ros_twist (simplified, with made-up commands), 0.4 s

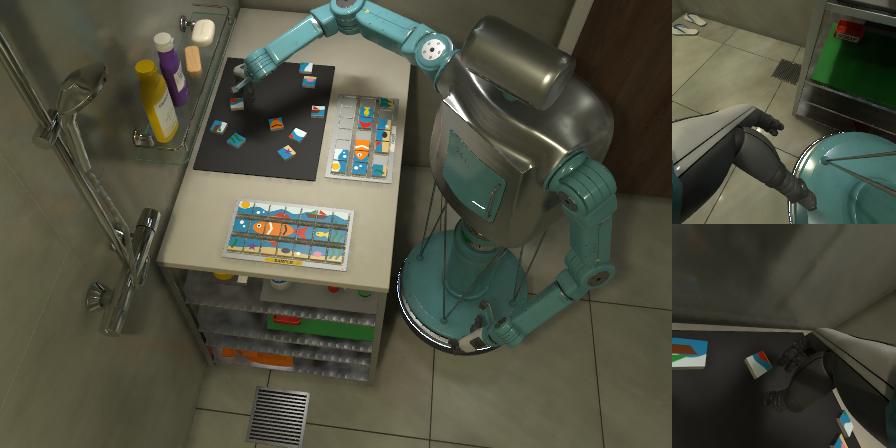R 410 -680 866, 0 0 -100, -8 -100 0, 44, tips 15 17 124, 21 76 126, 5 76 125. L 213 190 472, -42 -51 -75, -87 -3 50, 96, tips 15 12 123, 21 -106 124, 4 -106 125. Base. Camera 954 572 2219, -31 -44 -84, -82 57 0

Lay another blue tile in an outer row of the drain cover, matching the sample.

right_twist: {linear: {x: 0.046, y: -0.060, z: -0.040}, angular: {x: 0.00, y: -0.01, z: -0.70}}
right_gripper: {position: 0.044}
right_thumb: {thumb_x: 0.000, thumb_y: 0.000, thumb_z: 0.000}
right_index: {index_x: 0.000, index_y: 0.000, index_z: 0.000}
right_middle: {middle_x: 0.000, middle_y: 0.000, middle_z: 0.000}
left_twist: {linear: {x: 0.000, y: 0.000, z: 0.000}, angular: {x: 0.00, y: 0.00, z: 0.00}}
left_gripper: {position: 0.096}
left_thumb: {thumb_x: 0.000, thumb_y: 0.000, thumb_z: 0.000}
left_index: {index_x: 0.000, index_y: 0.000, index_z: 0.000}
left_middle: {middle_x: 0.000, middle_y: 0.000, middle_z: 0.000}
cmd_vel: {linear: {x: 0.000, y: 0.000}, angular: {z: 0.000}}
